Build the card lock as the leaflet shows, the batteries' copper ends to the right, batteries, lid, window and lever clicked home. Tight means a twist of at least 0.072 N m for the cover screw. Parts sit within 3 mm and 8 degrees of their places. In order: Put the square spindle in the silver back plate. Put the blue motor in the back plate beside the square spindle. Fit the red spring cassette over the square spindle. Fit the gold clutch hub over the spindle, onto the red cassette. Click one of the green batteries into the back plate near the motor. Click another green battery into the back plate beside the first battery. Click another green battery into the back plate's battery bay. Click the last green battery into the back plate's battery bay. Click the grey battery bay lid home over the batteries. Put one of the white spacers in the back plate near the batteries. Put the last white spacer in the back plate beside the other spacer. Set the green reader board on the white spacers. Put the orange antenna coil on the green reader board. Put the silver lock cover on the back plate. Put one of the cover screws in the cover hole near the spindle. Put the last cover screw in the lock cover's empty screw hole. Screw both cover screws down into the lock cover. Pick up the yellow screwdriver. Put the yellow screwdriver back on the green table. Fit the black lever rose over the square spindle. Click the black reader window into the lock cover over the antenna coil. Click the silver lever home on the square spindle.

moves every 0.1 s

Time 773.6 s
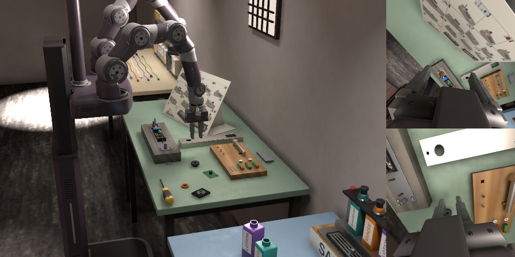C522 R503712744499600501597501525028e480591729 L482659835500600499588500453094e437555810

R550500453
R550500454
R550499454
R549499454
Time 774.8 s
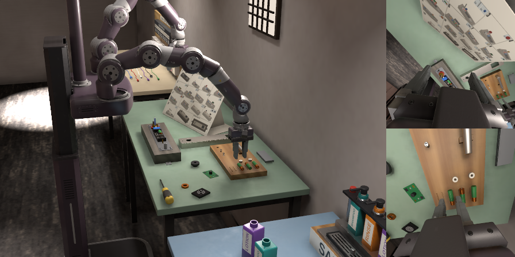C522 R549717704500600500597500525028e498612700 L482659835500600500588500453094e437555810

hold
hold
hold
R500506496
R501513492
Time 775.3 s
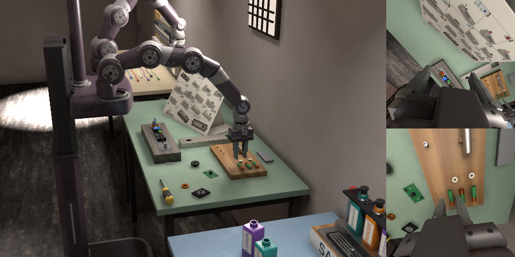C522 R549718703500600500597500525028e499613700 L482659835500600499588500453094e437555810

R501519493
R500520496
R499516498
R499510499
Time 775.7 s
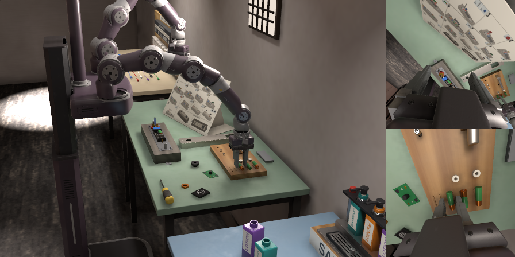C522 R549726701499600500597501525028e499621699 L482659835500600500588500453094e437555810

R499505500
hold
hold
hold
R499499500500500500473
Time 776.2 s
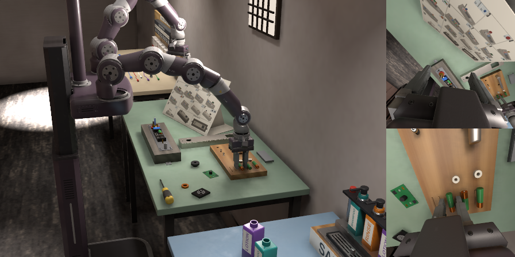C522 R549728701500600500597500525028e499622699 L482659835500600500588500453094e437555810

hold
hold
hold
R497493501
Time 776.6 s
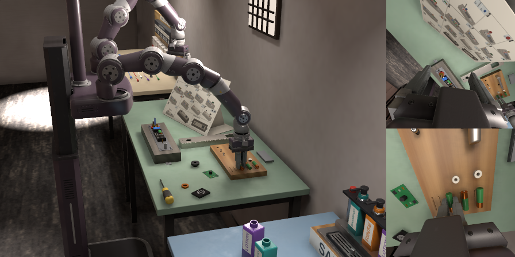C522 R549728701500600500597500525014e499622699 L482659835500600500588500453094e437555810

R495484503
R487479511
R472480522
R459484532
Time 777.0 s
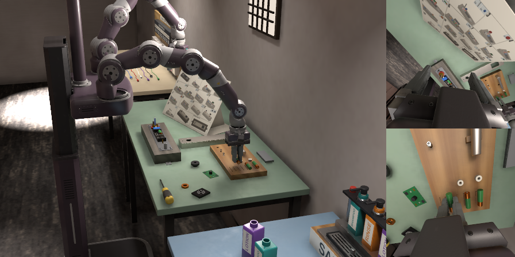C522 R546722704500600500597500525014e498611702 L482659835500600500588500453094e437555810

R452489538
R450492541
R450494541
R450494540
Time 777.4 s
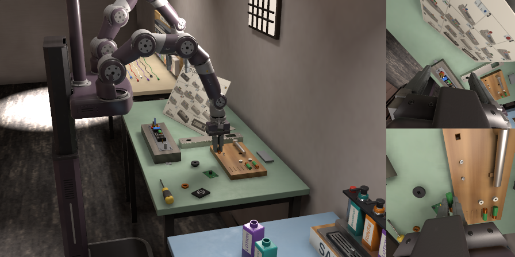C522 R523717722501600499597500525014e491599714 L482659835500600499588500453094e437555810

R450494540
R449494541
R449495541
R449495540e477489535 Le501501500
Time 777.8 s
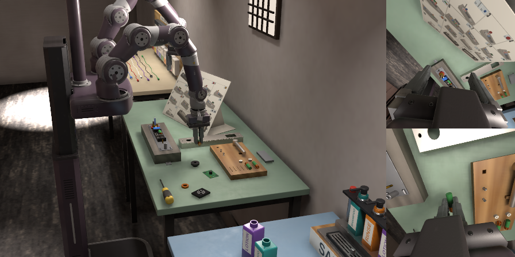C522 R505715737501600499597500525014e481593728 L482659835500600500588500453094e437555810

R450495540
R450495541501500501500
R449494541
R449494540
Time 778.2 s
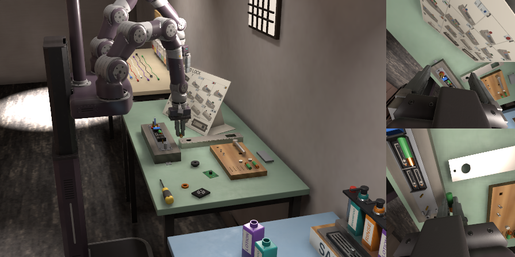C522 R482713756501600499597500525014e468589742 L482659835500600499588500453094e437555810

R449495540
R451497538501500501500
R454500536
R463504528
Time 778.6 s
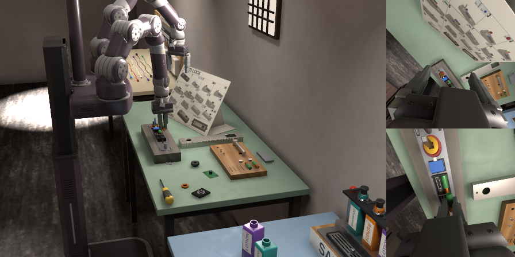C522 R461712772501600499597499525014e452588754 L481659835500600499588500453094e437555810

R477509518
R489509509
R495506503
R498501500
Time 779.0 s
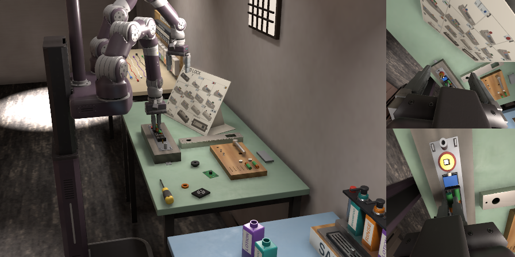C522 R455715777500600500597500525014e447591758 L482659835500600499588500453094e437555810

hold
hold
R500500499
R500502499
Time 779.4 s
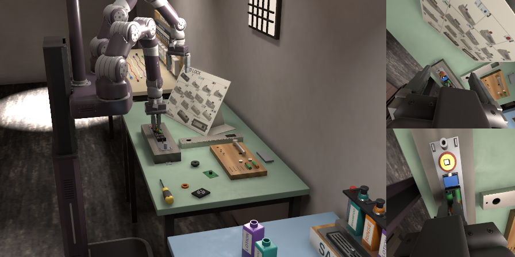C522 R455715777500600500597500525014e447592758 L482659835500600499588500453094e437555810

R500504499
R500504499
R500502499
R499502499
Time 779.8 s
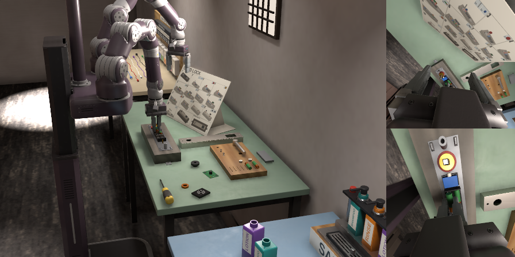C522 R455717777500600500597500525014e448593758 L482659835500600499588500453094e437555810

R499502499
R499502499
R499502499
hold
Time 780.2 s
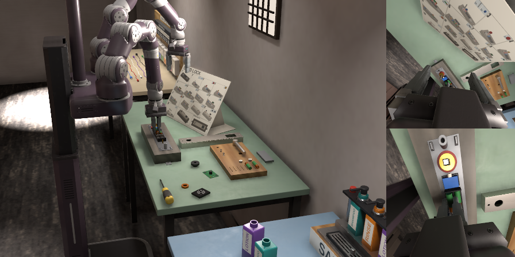C522 R455718777500600500597500525014e448594759 L482659835500600499588500453094e437555810

hold
hold
R500499499500499500510
R500499499500499500506
hold
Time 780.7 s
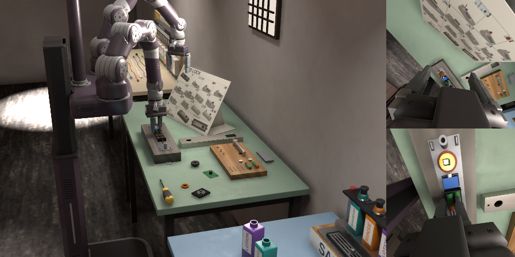C522 R455718777500600500597500526024e448594759 L482659835500600499588500453094e437555810

hold
hold
hold
hold
hold
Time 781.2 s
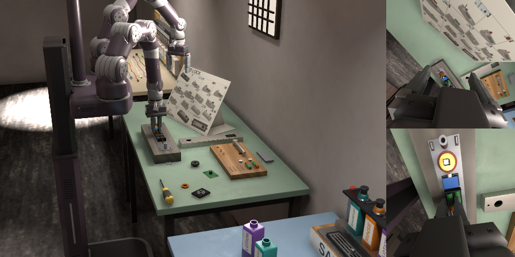C522 R455718777500600500597500526020e448594759 L482659835500600499588500453094e437555810

R499497498
R499494498
R497493498
R493494498
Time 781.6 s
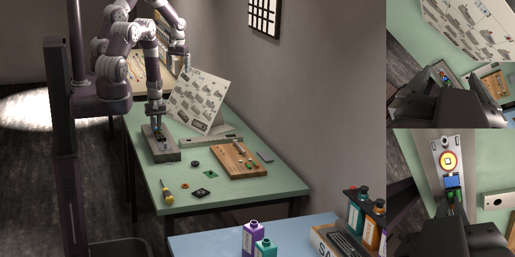C522 R455716777500600500597500526020e447593758 L482659835500600499588500453094e437555810

R491497497
R491501497
R493504498
R497504498
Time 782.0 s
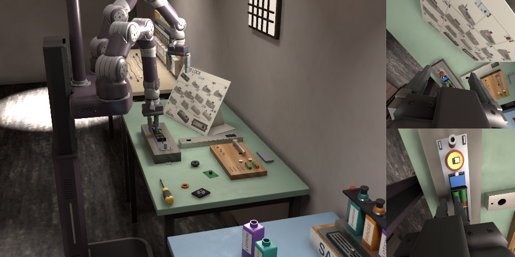C522 R452717776500600500597500526020e445593759 L482659835500600499588500453094e437555810

R499504498
R499505498
R499506498
R499507498
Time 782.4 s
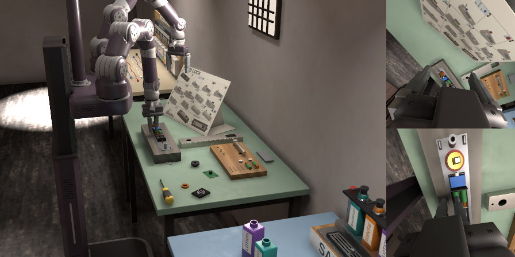C522 R452718776500600500597500526020e445593759 L481659835500600499588500453094e437555810

R499508498
hold
hold
hold
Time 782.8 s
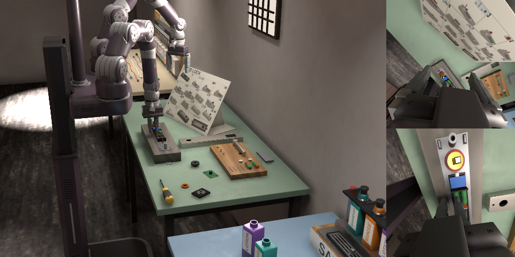C522 R452719776501600500597499526020e445594759 L482659835500600499588500453094e437555810

R501492497500503501500
R506481493500508501500
R523477482501520500500
R539482469500533500508
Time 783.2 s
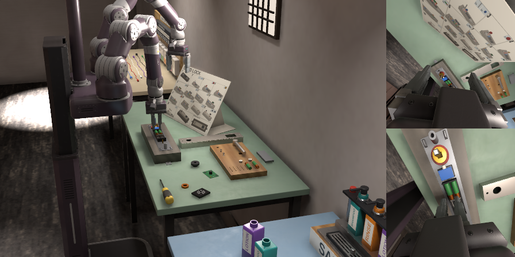C522 R458712771500600500600500506022e448589755 L481659836500600499588500453094e437555810

R550489462500544500500
R555494459500551500500
R554497459500554500500
R552497461500555500500
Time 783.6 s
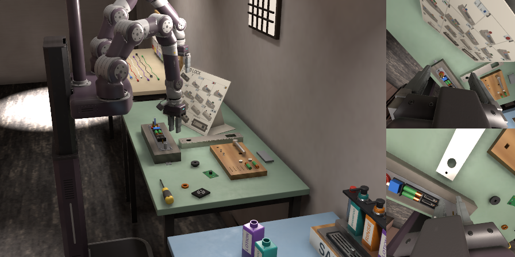C522 R481710755499600501578501437028e465586742 L482659835500600499588500453094e437555810

R550497461499555500500
R549497462499556500500
R549498462499556499500
R549498462499556499500
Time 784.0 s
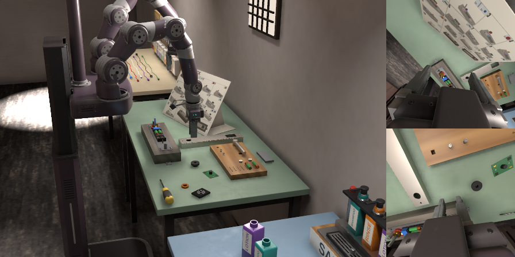C522 R501709740499600500508501400028e478587729 L482659835500600499588500453094e437555810

R550498462499556499500
R551497462500556499500
R553497460500555499500
R554497459499553500500
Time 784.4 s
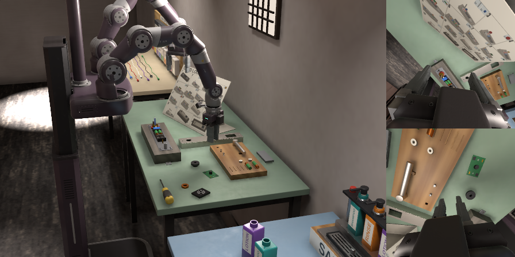C522 R521708727499600501441500419028e488591716 L482659835500600499588500453094e437555810

R553499460499548500500
R548502463499542499500
R535506472499530498500
R522509483499519498500
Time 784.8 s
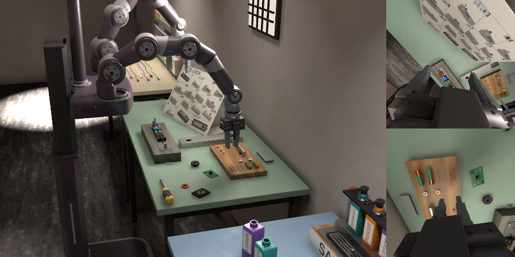C522 R540709713499600500406499467028e495600706 L482659835500600500588500453094e437555810

R511506492500509499500
R503501497500503499500
hold
R499499500
